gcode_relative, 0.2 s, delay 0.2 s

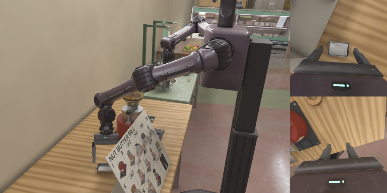R 358 -268 222, 0 0 -100, -26 -97 0, 48. L 511 349 54, -14 42 -90, 95 31 0, 98. Base. Camera 98 1282 780, 23 -90 -37, -97 -26 3

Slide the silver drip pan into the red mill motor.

G4 P0
